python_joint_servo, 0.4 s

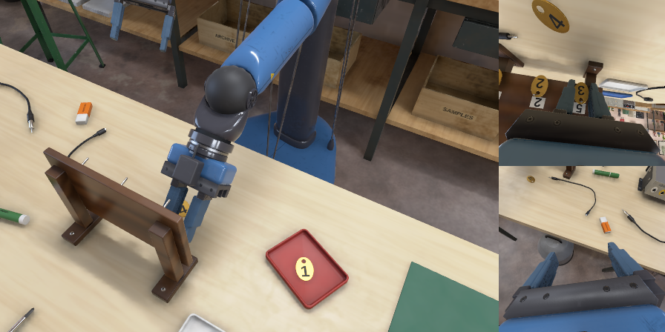R joints -22 -10 118 0 -62 160, 491 -51 111, 66 26 -71, 57 -79 24, 94. L joints 10 27 59 0 -37 0, 752 334 63, 74 13 -66, -18 98 0, 27. Torso joints 789. Base. Camera 918 618 574, -50 -42 -76, -64 77 0
right.servo_j([-0.382, -0.182, 2.056, -0.001, -1.088, 2.799])
right.gripper.move(0.094)
left.servo_j([0.173, 0.477, 1.029, -0.007, -0.654, 0.006])
left.gripper.move(0.027)
torso.move(0.789)
base.move(0.000, 0.000, 0.000)

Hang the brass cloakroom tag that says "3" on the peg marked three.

left.servo_j([0.172, 0.416, 1.139, -0.008, -0.702, 0.007])
left.gripper.move(0.023)
